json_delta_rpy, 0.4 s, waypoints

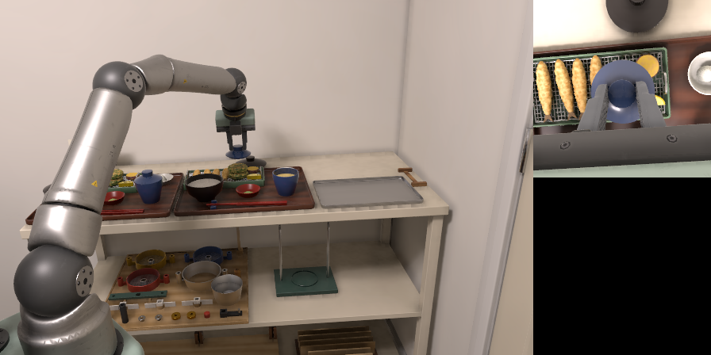R 695 271 944, 28 29 -91, 72 -69 0, 30. Base. Camera -138 -672 1333, 66 65 -37, 69 -72 -4

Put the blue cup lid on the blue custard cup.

{"arm": {"position": {"x": 17.2, "y": -125.9, "z": 0.2}, "rotation": {"roll": -0.2, "pitch": 0.1, "yaw": -0.1}, "grip": 0.25}, "base": {"forward": -0.1, "left": -0.1, "turn_left": 0.0}}
